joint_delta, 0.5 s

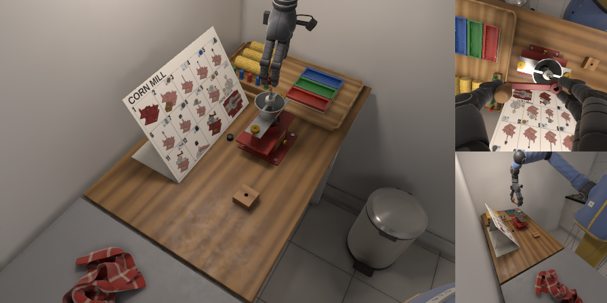R joints 131 37 -129 99 -74 29 24, 789 -304 267, -1 0 -100, -51 86 0, 107, tips 0 -66 177, 15 62 178, -15 64 178. Torso joints 614. Base. Camera 221 301 873, 51 -39 -77, -60 -80 0

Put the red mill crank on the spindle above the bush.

R482510502517512473513485t500508501i500492500m500491501 B500500500
